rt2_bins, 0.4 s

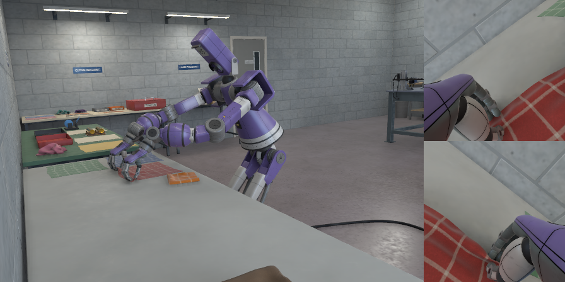R 713 -113 813, 6 0 -100, 100 5 6, 7, tips 16 40 121, 21 60 124, 4 64 124, -13 62 122. L 703 106 815, 7 0 -100, -100 -5 -7, 17, tips 15 -34 123, 21 -65 126, 4 -66 125, -13 -64 122. Base. Camera 1115 1665 1257, -47 -86 -18, -87 48 -5

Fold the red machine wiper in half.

0 125 128 127 128 124 128 255 129 134 125 128 123 126 128 124 127 128 126 128 125 128 127 128 124 129 255 130 106 119 128 142 123 128 137 125 128 131 128 128 128 128
